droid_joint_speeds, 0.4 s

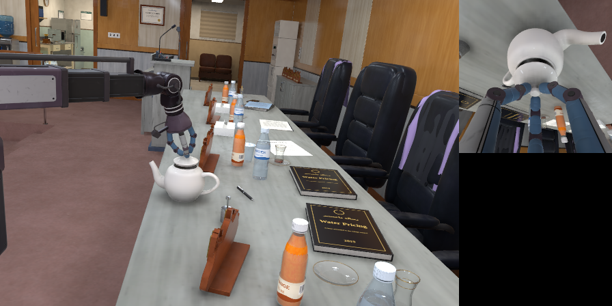R joints 49 94 94 0 -69 -60, 517 -544 167, 24 -27 -93, 96 22 18, 16, tips 0 -17 146, 14 7 146, -14 8 146. Torso joints 706. Camera -800 -568 547, 96 -9 -27, -7 -99 9

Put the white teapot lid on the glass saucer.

[0.00, 0.000, 0.000, 0.00, 0.00, 0.00, 1.00, 0.000, 0.009, -0.006, -0.009, -0.005, -0.005, 0.006, -0.007, -0.005, 0.039]
